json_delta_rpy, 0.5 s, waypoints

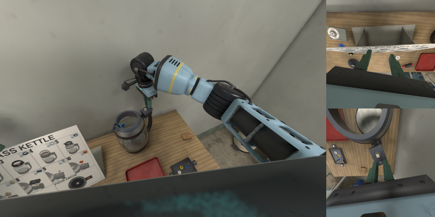R 516 16 244, 0 0 -100, 87 50 0, 15. L 312 515 301, -1 0 -100, 9 -100 0, 48. Base. Camera 96 -10 640, 69 -8 -72, -12 -99 0

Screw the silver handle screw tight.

{"right": {"position": {"x": -0.1, "y": -0.1, "z": -0.8}, "rotation": {"roll": -0.3, "pitch": 0.5, "yaw": 64.3}}, "left": {"position": {"x": 0.0, "y": 0.0, "z": 0.1}}, "base": {"forward": -0.1, "left": 0.2, "turn_left": 0.0}}
